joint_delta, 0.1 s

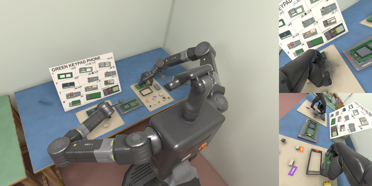R joints -66 147 32 87 -10 26 101, 517 -179 46, 0 0 -100, 35 93 0, 13, tips 17 28 106, 18 67 108, 6 44 74, -10 40 66, -22 39 60. L joints 65 56 -85 121 34 -63 81, 448 172 25, 0 -17 -99, -100 -2 0, 20, tips 16 -21 107, 17 -69 108, 6 -44 68, -10 -42 60, -21 -41 54. Torso joints 294. Base. Camera -212 437 1015, 53 -41 -74, -54 -84 9

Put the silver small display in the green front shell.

R501499500501500500500499t500500500i500500500m500500500r500500499l500500500 L511403484490472439544497t500499499i500503499m500500500r500500500l500500500 B500500500
